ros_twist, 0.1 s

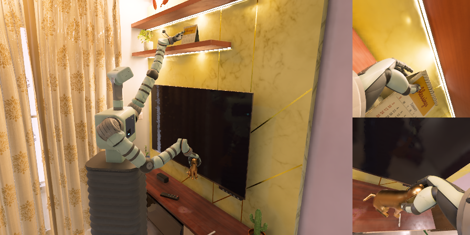R 483 112 1044, -6 20 -98, 97 26 0, 33, tips 13 20 104, 18 67 107, 4 63 105. L 387 471 1993, 78 -46 43, -51 -86 0, 25, tips 13 -24 104, 17 -75 107, 4 -48 107. Camera 497 -1324 1672, -10 98 -20, 100 10 1

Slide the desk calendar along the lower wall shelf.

right_twist: {linear: {x: 0.000, y: 0.000, z: 0.000}, angular: {x: 0.00, y: 0.00, z: 0.00}}
right_gripper: {position: 0.018}
right_thumb: {thumb_x: 0.000, thumb_y: 0.000, thumb_z: 0.000}
right_index: {index_x: 0.000, index_y: 0.000, index_z: 0.000}
right_middle: {middle_x: 0.000, middle_y: 0.000, middle_z: 0.000}
left_twist: {linear: {x: 0.000, y: 0.000, z: 0.000}, angular: {x: 0.00, y: 0.00, z: 0.00}}
left_gripper: {position: 0.026}
left_thumb: {thumb_x: 0.010, thumb_y: 0.103, thumb_z: 0.023}
left_index: {index_x: 0.000, index_y: -0.010, index_z: 0.000}
left_middle: {middle_x: -0.004, middle_y: -0.104, middle_z: 0.046}
